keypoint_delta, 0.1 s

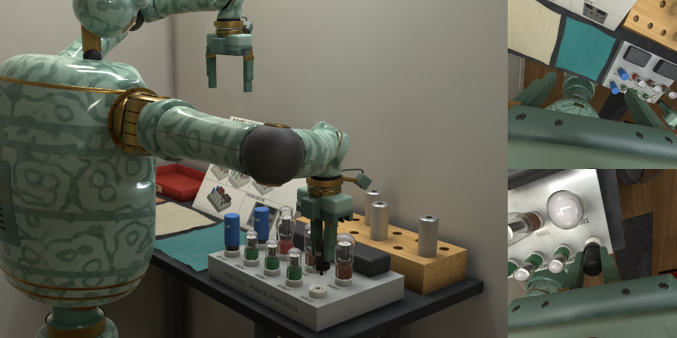R 132 481 1289, 0 100 0, 58 0 -81, 25. L -59 210 1705, 1 100 0, 73 0 -69, 110. Base. Camera 624, 0 24 97, 100 0 0

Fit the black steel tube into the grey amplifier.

R495516496504500495494500507 L500500500
